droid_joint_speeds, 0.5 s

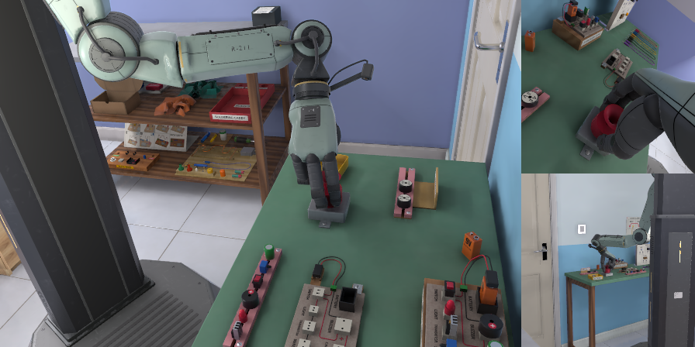R joints -48 12 77 -37 -96 108, 490 261 48, 8 5 -100, 50 -87 0, 36, tips 14 28 148, 32 81 150, 9 84 150, -14 52 67. Torso joints 680. Base. Camera 897 -296 529, -61 58 -53, 73 67 -10

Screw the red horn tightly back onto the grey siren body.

[0.00, 0.14, -0.20, 0.06, -0.18, 0.33, 0.83, 0.009, 0.003, -0.002, 0.000, 0.000, 0.000, -0.001, -0.003, -0.002, 0.000, 0.000, 0.000, 0.000, 0.000, 0.000, 0.000]
